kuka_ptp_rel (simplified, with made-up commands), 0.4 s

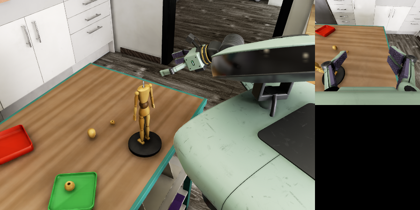R joints 89 80 -39 124 -76 78 7, 638 -126 239, 76 42 -50, 49 -87 1, 106. Torso joints 599. Base. Camera -61 400 741, 65 -44 -62, -56 -83 1

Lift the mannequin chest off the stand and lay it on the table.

PTP_REL {A1 -0.02, A2 -0.08, A3 -0.10, A4 -0.11, A5 -0.04, A6 0.00, A7 -0.12}
SET_base({forward -49.7, left 79.0, turn_left -5.73})
